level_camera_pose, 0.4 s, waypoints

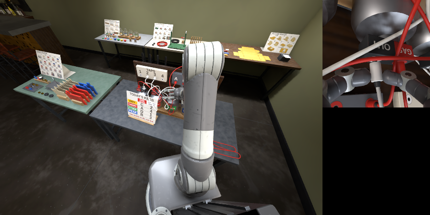R 134 666 708, -17 68 71, -99 -9 -15, 16, tips 0 -20 158, 30 125 157, 0 19 160, -30 124 157. Base. Camera 1669, 0 77 64, 100 0 0
R533666427483568571401491485016t500500500i500500500m500500500r500500500 B500500500

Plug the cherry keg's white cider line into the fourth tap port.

R533667427483568571402491485000t500514491i500491508m500475485r500490508
